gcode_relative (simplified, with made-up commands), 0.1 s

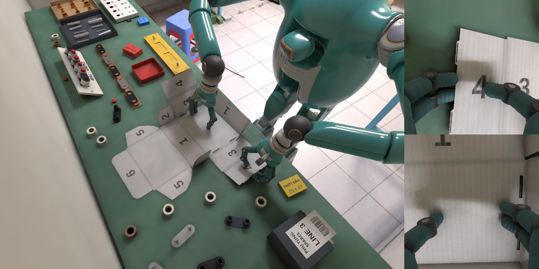R 521 -69 20, 22 1 -98, 8 -100 1, 77, tips 0 -48 145, 12 45 147, -12 48 144. L 506 208 15, 40 -16 -90, 8 -97 21, 31, tips 0 24 129, 12 -24 130, -12 -25 132. Base. Camera 842 424 751, -32 -48 -82, -83 56 -1

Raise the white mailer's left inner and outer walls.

T1 G91 G1 X0.0 Y0.0 Z0.0 A0.0 B0.0 C0.0 S76.5
T1 M100 (thumb) 0.0 -1.7 0.8
T2 G91 G1 X-0.6 Y-0.9 Z7.4 A-2.7 B0.0 C-0.2 S27.1
